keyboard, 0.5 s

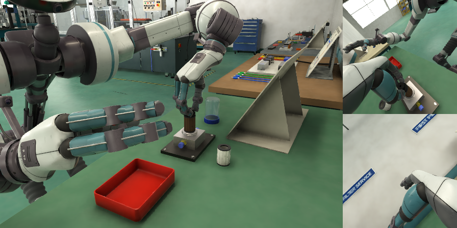R -49 142 337, 92 -5 39, 34 -40 -85, 119, tips 21 -13 152, 30 130 154, 6 130 155. L 52 266 718, -1 100 1, 71 0 70, 18, tips 21 -37 153, 34 -77 155, 9 -76 155. Camera 393, -1 37 93, 100 2 0

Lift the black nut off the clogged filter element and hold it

L> a1 w1 q40 x17 thumb 1 -8 -3 index -1 4 -1 middle -1 5 -3
